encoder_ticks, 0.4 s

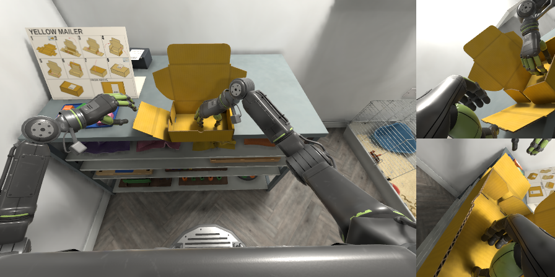R joints 50 12 -41 74 63 -77 -53, 547 -13 19, 15 0 -99, 6 100 0, 46, tips 15 16 124, 21 77 126, 4 77 125, -12 78 122, -28 80 109. L joints 7 44 7 111 84 -52 -40, 499 270 131, 50 -32 -80, -56 59 -58, 39, tips 16 -22 124, 21 -74 125, 4 -76 125, -13 -76 122, -27 -78 109. Torso joints 376. Base. Head -1 54. Camera 93 -1 536, 59 -1 -81, -2 -100 0
2615,2190,1576,2891,2768,1175,1447,46,15,16,124,21,77,126,4,77,125,-12,78,122,-28,80,109,2127,2544,2126,3312,3001,1460,1592,39,16,-22,124,21,-74,125,4,-76,125,-13,-76,122,-27,-78,109,376,0,0,2048,2035,2659

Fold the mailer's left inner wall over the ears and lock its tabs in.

2612,2186,1566,2881,2757,1177,1447,51,15,16,124,23,88,126,4,77,125,-12,78,121,-28,80,109,2055,2543,2186,3285,3061,1466,1403,42,15,-19,124,21,-75,125,4,-75,125,-13,-76,122,-27,-78,109,376,0,0,2048,2035,2659
